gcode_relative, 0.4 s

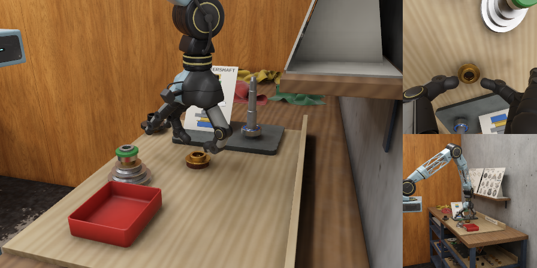R 624 278 59, -3 1 -100, -97 26 4, 43, tips 0 -34 158, 30 125 156, 0 32 160, -30 125 157. Camera 960 -362 373, -42 83 -37, 90 45 -2

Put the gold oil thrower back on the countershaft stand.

G91 G1 X-0.3 Y-0.2 Z-18.3 A0.0 B0.0 C0.0 S42.9
